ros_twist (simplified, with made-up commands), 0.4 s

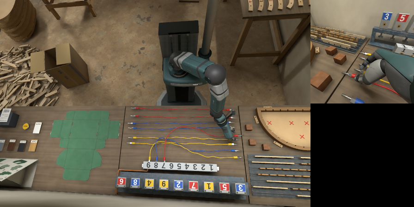R 447 362 46, -3 58 -82, 100 2 -3, 12, tips 15 28 125, 15 66 125, 6 43 74. Base. Camera 755 30 1388, -37 -14 -92, -5 99 -14

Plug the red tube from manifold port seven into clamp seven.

twist: {linear: {x: -0.001, y: 0.025, z: -0.021}, angular: {x: 0.00, y: 0.00, z: 0.04}}
gripper: {position: 0.012}
thumb: {thumb_x: 0.000, thumb_y: 0.000, thumb_z: 0.000}
index: {index_x: 0.000, index_y: 0.000, index_z: 0.000}
middle: {middle_x: 0.000, middle_y: 0.000, middle_z: 0.000}
cmd_vel: {linear: {x: 0.000, y: 0.000}, angular: {z: 0.000}}
